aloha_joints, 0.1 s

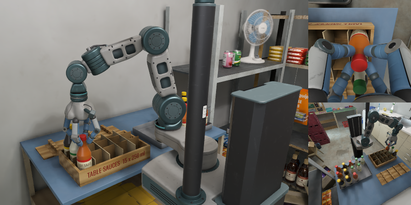R joints 0 -66 7 111 1 61 19, 367 306 172, 1 0 -100, 70 72 1, 30, tips 0 -25 155, 24 0 155, 0 25 156, -24 0 156. Torso joints 589. Base. Camera -469 641 613, 73 -60 -32, -63 -78 1
[0.005, -1.158, 0.117, 1.945, 0.021, 1.071, 0.334, 0.19, 0.000, -0.025, 0.155, 0.024, 0.000, 0.155, 0.000, 0.025, 0.156, -0.024, 0.000, 0.156, 0.589, 0.000, 0.000, 0.000]

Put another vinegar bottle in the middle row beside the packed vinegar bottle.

[-0.005, -1.146, 0.081, 1.904, 0.024, 1.149, 0.329, 0.23, 0.000, -0.029, 0.157, 0.028, 0.000, 0.157, 0.000, 0.028, 0.157, -0.028, 0.000, 0.157, 0.589, 0.000, 0.000, 0.000]
